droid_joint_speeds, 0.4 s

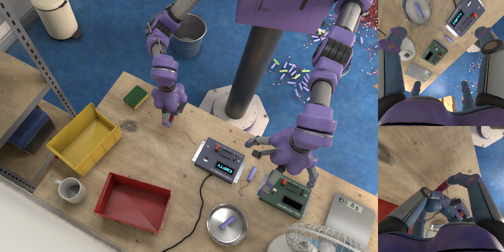R joints 16 38 116 116 -155 5, 515 -365 87, 13 13 -98, 12 98 14, 0, tips 0 18 153, 39 -2 180, 0 -24 111, -41 0 181. L joints 88 -20 30 72 -162 156, 737 6 325, 0 0 -100, -44 -90 0, 195, tips 0 110 179, 110 0 179, 0 -110 179, -110 0 179. Camera 1072 -272 1261, -40 -1 -91, -15 99 5

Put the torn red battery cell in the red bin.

[0.41, -0.34, -0.35, -0.66, 0.07, -0.96, 1.00, 0.000, 0.000, 0.000, 0.000, 0.000, 0.000, 0.000, 0.000, 0.000, 0.000, 0.000, 0.000, 0.00, 0.00, 0.00, 0.01, -0.01, 0.01, 0.00, 0.000, 0.000, 0.000, 0.000, 0.000, 0.000, 0.000, 0.000, 0.000, 0.000, 0.000, 0.000]
